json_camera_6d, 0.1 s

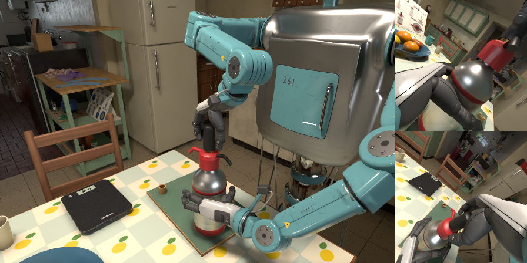R 31 23 652, 2 91 42, -55 -34 76, 54, tips 14 13 125, 24 82 125, 7 82 125. L 31 168 729, -12 -25 96, 99 -8 11, 96, tips 16 20 119, 21 -114 120, 4 -112 122. Base. Camera 594, -2 -91 -42
{"right": {"position": [0.031, 0.023, 0.652], "rotation": [-0.832, 0.247, -0.497, -0.554, -0.341, 0.759], "gripper": 0.054, "thumb": [0.014, 0.013, 0.125], "index": [0.024, 0.082, 0.125], "middle": [0.007, 0.082, 0.125]}, "left": {"position": [0.031, 0.168, 0.729], "rotation": [-0.045, -0.964, -0.261, 0.991, -0.075, 0.107], "gripper": 0.096, "thumb": [0.016, 0.020, 0.119], "index": [0.021, -0.114, 0.120], "middle": [0.004, -0.112, 0.122]}, "base": [0.000, 0.000, 0.000]}

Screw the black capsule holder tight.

{"right": {"position": [0.031, 0.019, 0.650], "rotation": [-0.832, 0.247, -0.497, -0.554, -0.340, 0.759], "gripper": 0.056, "thumb": [0.015, 0.011, 0.124], "index": [0.024, 0.083, 0.126], "middle": [0.007, 0.083, 0.125]}, "left": {"position": [0.031, 0.169, 0.725], "rotation": [-0.045, -0.964, -0.261, 0.991, -0.075, 0.108], "gripper": 0.096, "thumb": [0.015, 0.023, 0.116], "index": [0.021, -0.120, 0.116], "middle": [0.004, -0.118, 0.119]}, "base": [0.000, 0.000, 0.000]}
